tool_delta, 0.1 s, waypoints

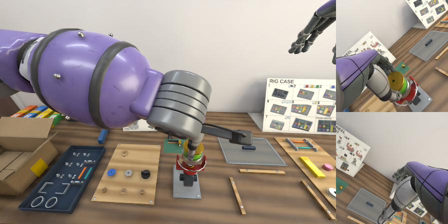R 347 57 334, 0 100 0, 5 0 100, 96, tips 15 -12 123, 21 106 124, 4 106 125, -13 107 122. L 68 276 242, 4 100 4, -30 5 -95, 49, tips 15 -13 124, 24 -77 126, 6 -76 125, -10 -43 56. Base. Head 3 34. Camera 516, 0 56 83, 100 0 0

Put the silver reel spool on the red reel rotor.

R501500500500500500500 L499502536500500500486t500491499i499505499m500505499r500500500 B500500500 E501505
